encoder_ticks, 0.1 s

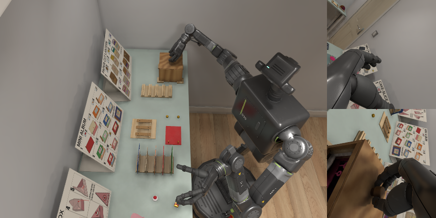R joints -42 50 80 65 100 -92 -126, 130 -740 146, 46 -33 -82, 59 80 1, 18, tips 15 29 124, 24 62 125, 6 62 125, -10 43 56, -22 42 51. L joints 46 16 -19 129 -14 -85 114, 535 190 496, 90 -43 0, -43 -90 -5, 96, tips 15 12 123, 21 -106 124, 4 -106 125, -13 -107 122, -28 -104 102. Torso joints 337. Base. Camera 746 507 1393, -25 -56 -79, -92 40 1
1571,2614,2954,2786,3189,1002,618,18,15,29,124,24,62,125,6,62,125,-10,43,56,-22,42,51,2569,2228,1832,3511,1887,1081,3344,96,15,12,123,21,-106,124,4,-106,125,-13,-107,122,-28,-104,102,337,0,0,2048

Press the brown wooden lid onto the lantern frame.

1578,2612,2942,2778,3185,1006,608,3,20,60,112,21,44,118,6,48,119,-11,42,56,-22,42,51,2570,2226,1829,3510,1885,1080,3344,96,15,12,123,21,-106,124,4,-106,125,-13,-107,122,-28,-104,102,337,0,0,2048
